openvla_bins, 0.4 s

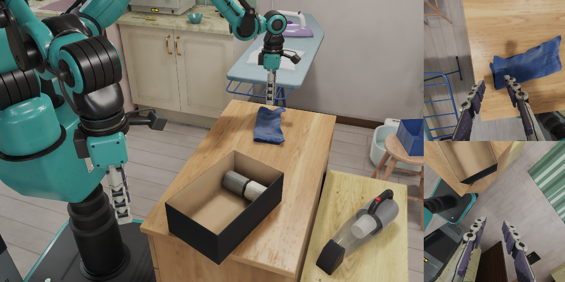R -153 107 657, 4 82 57, 22 55 -80, 39. L 207 -157 1345, 3 87 50, -25 49 -84, 45. Camera 715, -4 -82 -57

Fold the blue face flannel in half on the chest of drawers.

128 128 128 128 128 128 86 118 130 123 144 215 165 93
